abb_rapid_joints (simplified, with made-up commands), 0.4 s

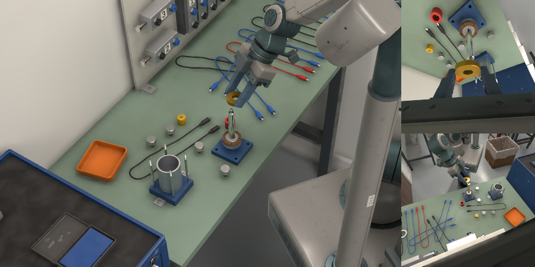R joints 42 24 64 129 19 32 90, 410 201 189, -2 53 -84, -100 -4 0, 44. Torso joints 514. Base. Camera -678 629 1336, 65 -20 -74, -34 -94 -5
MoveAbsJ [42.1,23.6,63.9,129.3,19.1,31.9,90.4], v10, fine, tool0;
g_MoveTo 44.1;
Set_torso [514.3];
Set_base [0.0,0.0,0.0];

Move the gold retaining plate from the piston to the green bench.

MoveAbsJ [40.7,34.2,54.3,127.8,11.0,27.8,85.8], v300, fine, tool0;
g_MoveTo 34.2;
